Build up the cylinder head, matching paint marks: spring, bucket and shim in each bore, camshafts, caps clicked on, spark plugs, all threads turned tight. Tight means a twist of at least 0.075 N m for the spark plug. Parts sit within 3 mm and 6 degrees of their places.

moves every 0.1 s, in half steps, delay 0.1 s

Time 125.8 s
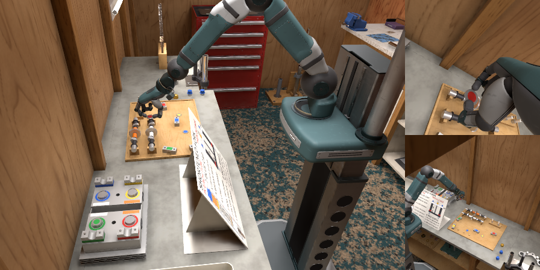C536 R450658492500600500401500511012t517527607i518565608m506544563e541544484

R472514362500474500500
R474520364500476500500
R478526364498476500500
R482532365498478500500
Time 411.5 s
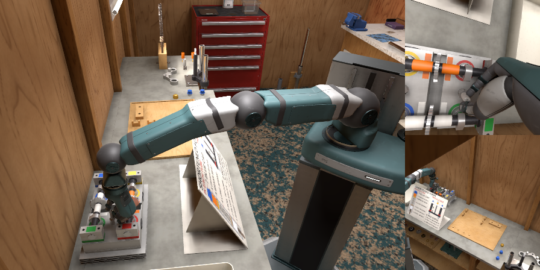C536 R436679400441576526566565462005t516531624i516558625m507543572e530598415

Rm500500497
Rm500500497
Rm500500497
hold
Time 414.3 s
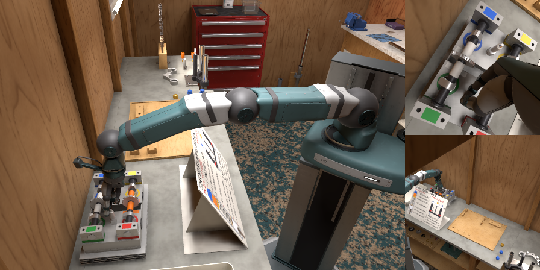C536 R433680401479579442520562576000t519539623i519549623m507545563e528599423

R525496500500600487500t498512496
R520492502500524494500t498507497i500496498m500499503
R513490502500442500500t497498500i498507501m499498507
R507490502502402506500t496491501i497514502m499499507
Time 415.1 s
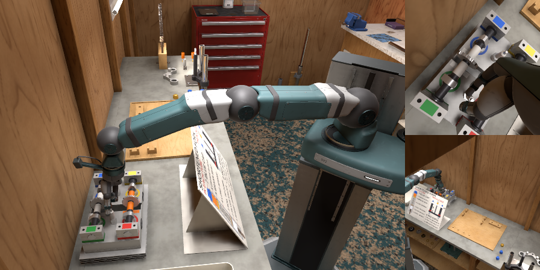C536 R435678401511581442463557573011t515530624i515568626m506544574e528597424

R492496496513396519500i497504500
R491500492517396518500i500497500
R495498491519398519500i501495500
R498494488522398520500i501495500
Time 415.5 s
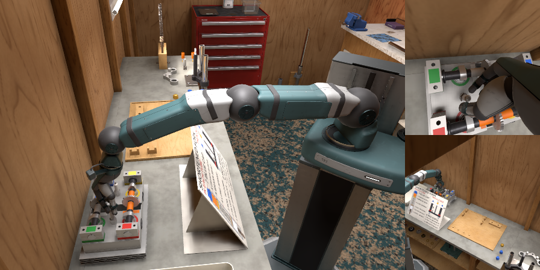C536 R434678401532589467418544538011t515529624i515567626m506544574e528597424

R500498487523400518500
R500504487526400514500
R502508489527406510500t500504500i500494500
R502506493517440507500
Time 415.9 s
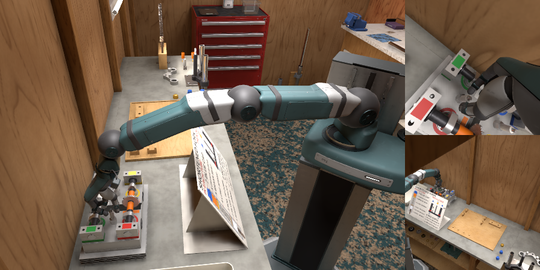C536 R434679401531595509408533479008t515530624i515563626m506544574e528598421

Rt500504500i501494500
Rt500504500i501494500
R502500499500500500500t500502499i501496499
Rt500508497i501490496m500500498
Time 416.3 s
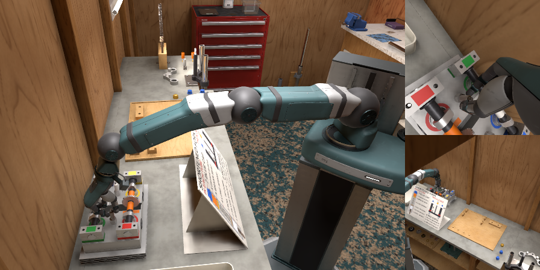C536 R434679400529595514410532471003t515533625i516559627m506544574e529597421

Rt501514495i502484494m500500497
Rt502516495i503482493m500500497
Rm500500497
Rm500500497
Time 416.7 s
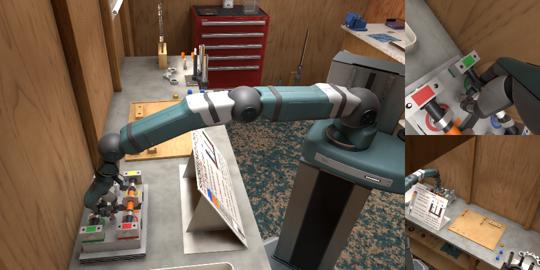C536 R434679400529595514410532471001t515534624i516558626m506544571e529597421

Rm500500497
Rm500500497
hold
Rt502519493i504480491m500500497
Rt503529487i506470485m500500497
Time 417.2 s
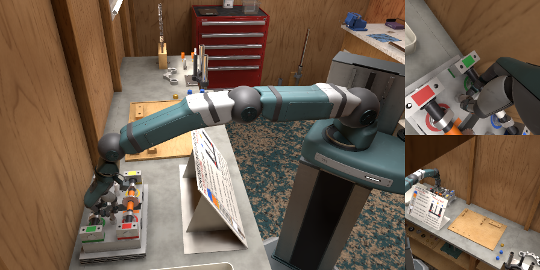C536 R434679400529595514410532471001t515534624i516558626m506544567e529597421

R500498500499504498500t504531486i505469483m500500497
R499498503492528496500m500501498
R499498509485552492500t504528487i504472486m500501498
R499498511482564491500t506532485i505470484
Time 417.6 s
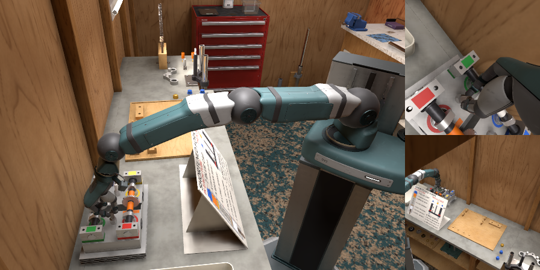C536 R434679400532595507407532482001t513535624i517556625m506545564e528598421

R500500513482568489500
R503500514482570489500
R503500516484568489500t511531485
R507502515485568486500
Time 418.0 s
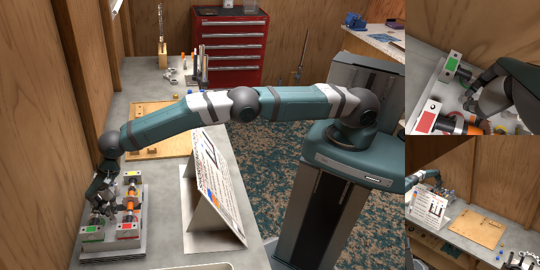C536 R434679400534591477411539523000t510535623i518556625m506545563e528597423

R509502514487568486500
R511502513486568484500t513532485i504471484
R513502513488568483500t515531485
R517502513490570482500
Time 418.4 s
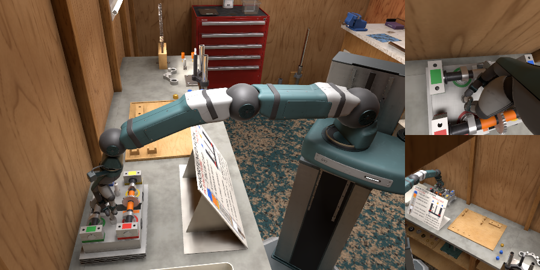C536 R434679401523585453435550557000t507536623i519555625m506545563e528597424

R519502513492568482500t512530487i504470484
R520502510494568481500
R523502507494570481500
R525500504495570480500
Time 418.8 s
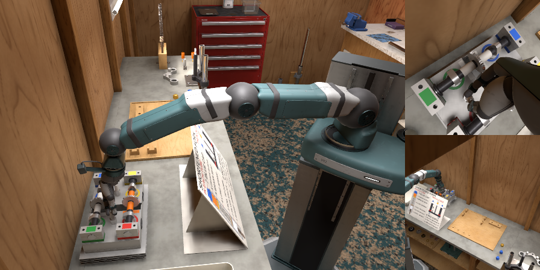C536 R434679401503580440475559577000t501539621i519554625m506545563e528596424

R525500504498564482500t516525490i503473484
R524498502500540487500t514516495i501481489m500499502
Rt514499501i498500497m500498507
Rt511486504i496514501m500499507
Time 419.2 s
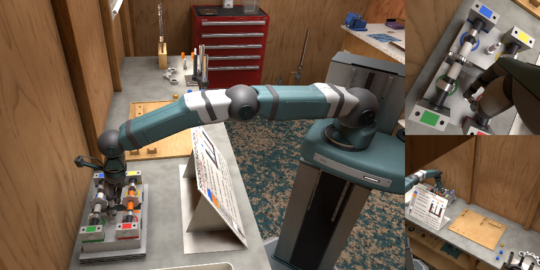C536 R434680401486579440508562578000t500541620i520553624m506544565e528597423

Rt511483504i495516501m500500506
Rt511486503i494517502m500500506
Rt507493502i494518502
Rt504499501i493519502
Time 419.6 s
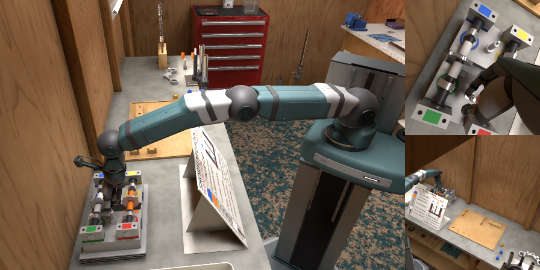C536 R433679400486578440508562578011t513525624i519558624m506543573e528597423

Ri492520502
Ri492522502
R525504511i491523502
Ri491524501
Ri491526501
Ri490527501
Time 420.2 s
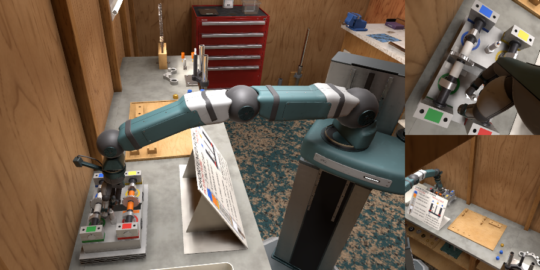C536 R433679400485578440507562578012t515525625i518561623m506543574e528597423

Ri489526501
R504492501i500495500
R499484498i502484500
R499460498i503483500
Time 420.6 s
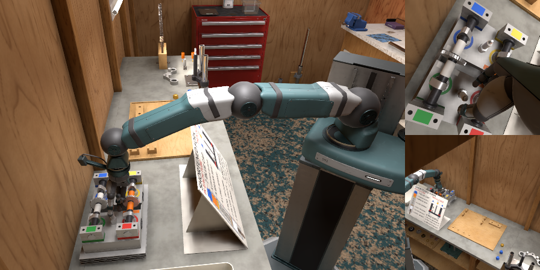C536 R436679402488579440509561579022t515525625i513582626m506543574e528595423

R502442499501498502500
R503438501499492504500t500492500i501503500
R506450506499478511500t500484500i500514500
R512462511502462518500
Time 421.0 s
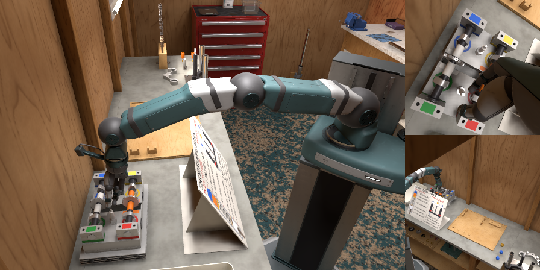C536 R437667402488579439504561579022t515521625i515573626m506543574e531583424

R518468515503452522500
R520468514506450525500
R517470513509450527500
R517470513511450526500
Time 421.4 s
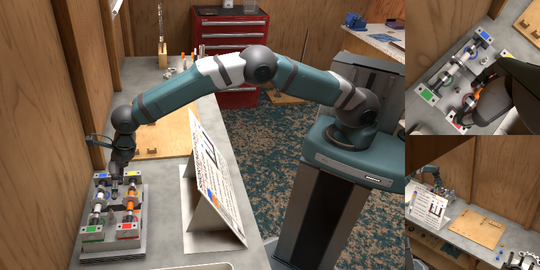C536 R441660404496579439467556576039t515509625i515584626m506543574e537567427

R519470513513450527500
R519468513517450526500
R521468512520450527500
R520470510522452526500
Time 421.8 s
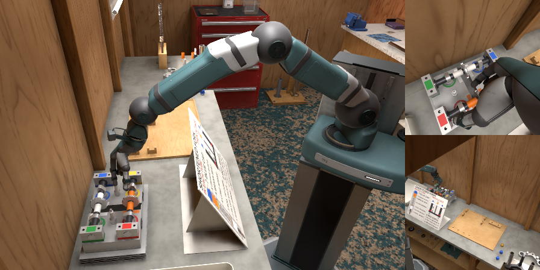C536 R445654408501585448431538561039t515509625i515584626m506543574e544555429

R520470510524452528500
R520470508526454527500
R520470508525458525500
R519474506525462523500
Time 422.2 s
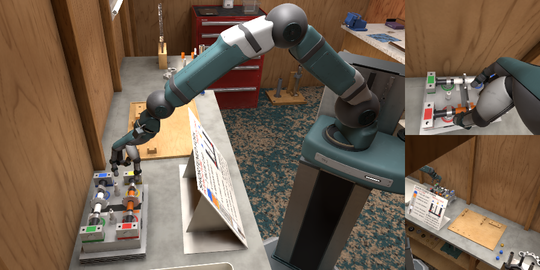C536 R449648410498593464408513537039t515509625i515584626m506543574e552547430

R515480506521470518500
R510486503515480514500
R505494503508490506500
R502498499503496501500
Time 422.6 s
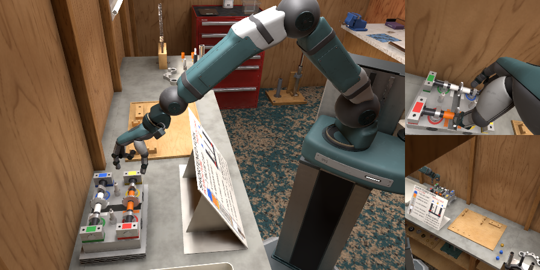C536 R451644412492597476402497519039t515509625i515584626m506543574e555543430

hold
hold
hold
hold
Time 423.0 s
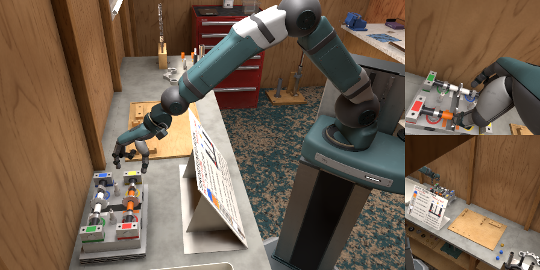C536 R452644412492597477402496519039t515509625i515584626m506543574e555543430

hold
hold
hold
hold
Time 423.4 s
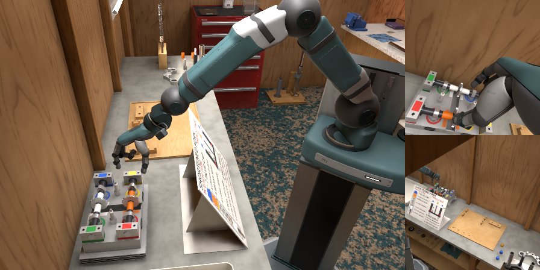C536 R452644412492597477402497519039t515509625i515584626m506543574e555543430

hold
hold
hold
hold
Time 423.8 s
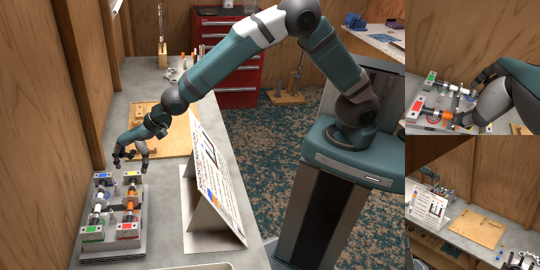C536 R452644412492597477402497519039t515509625i515584626m506543574e555543430

done
